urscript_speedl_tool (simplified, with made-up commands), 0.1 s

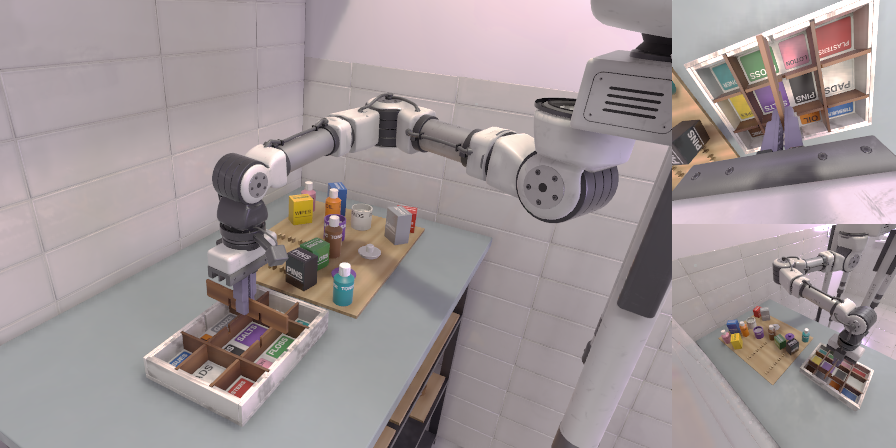R -125 470 640, -1 100 0, -53 0 -85, 4. Base. Camera 562, 2 44 90, 100 -6 0

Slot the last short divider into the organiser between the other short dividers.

speedl(in_tool([0.010, 0.020, 0.083, -0.07, -0.02, -0.23]), a=5)
rq_move(255)
set_base([0.000, 0.000, 0.00])
